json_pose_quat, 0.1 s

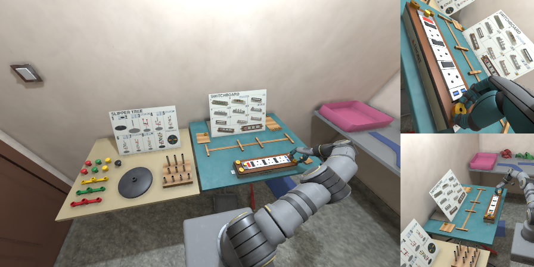R 359 -456 72, 0 0 -100, 90 45 0, 18, tips 13 23 105, 21 54 106, 6 53 106. Base. Head -10 44. Camera 20 143 695, 71 -12 -69, -17 -98 0
{"arm": {"position": [0.359, -0.456, 0.072], "rotation": [0.001, 0.526, 0.850, 0.001], "gripper": 0.018, "thumb": [0.013, 0.023, 0.105], "index": [0.021, 0.054, 0.106], "middle": [0.006, 0.053, 0.106]}, "base": [0.000, 0.000, 0.000], "head": [-0.173, 0.766]}

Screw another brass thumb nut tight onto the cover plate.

{"arm": {"position": [0.358, -0.457, 0.069], "rotation": [0.001, 0.541, 0.841, 0.002], "gripper": 0.003, "thumb": [0.013, 0.033, 0.103], "index": [0.020, 0.048, 0.104], "middle": [0.006, 0.049, 0.104]}}
